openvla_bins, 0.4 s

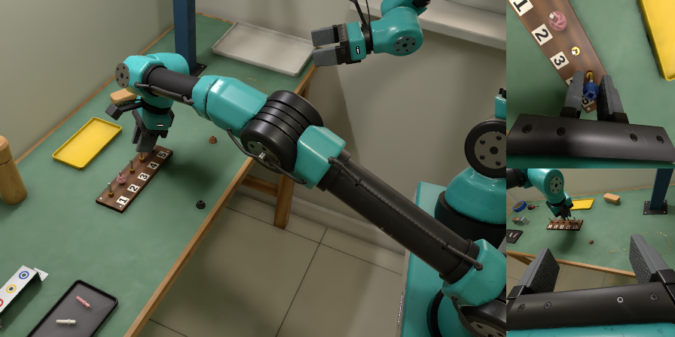R 148 -277 1253, -97 14 18, 6 -61 79, 94. L -256 -59 1271, -36 77 52, -44 -64 63, 21. Camera 931, 6 -71 -70

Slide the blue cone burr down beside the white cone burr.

128 128 128 128 128 128 255 123 132 130 128 126 125 29
